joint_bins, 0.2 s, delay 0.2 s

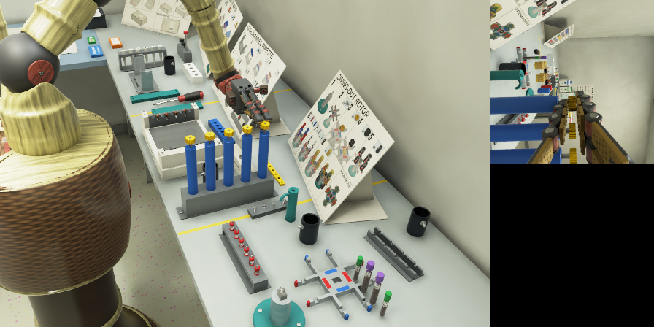R joints -26 51 28 78 -67 99 -111, 576 -15 240, 1 -100 0, 1 0 100, 12. Torso joints 340. Base. Camera 121 -1006 886, 31 75 -59, 93 -36 3

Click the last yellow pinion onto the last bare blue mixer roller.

128 121 129 131 128 129 139 15 128 128 128 128
